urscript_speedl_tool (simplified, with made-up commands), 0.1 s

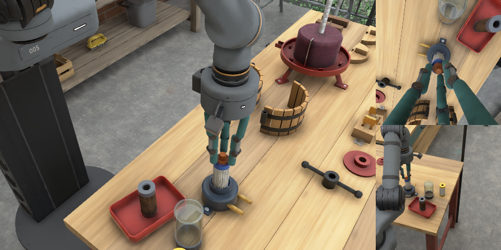R 75 558 508, 1 100 0, -92 1 -38, 28. Base. Camera 1465, 0 68 73, 100 0 0

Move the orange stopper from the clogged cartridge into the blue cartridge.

speedl(in_tool([0.000, 0.000, 0.000, 0.00, 0.00, 0.00]), a=5)
rq_move(128)
set_base([0.000, 0.000, 0.00])
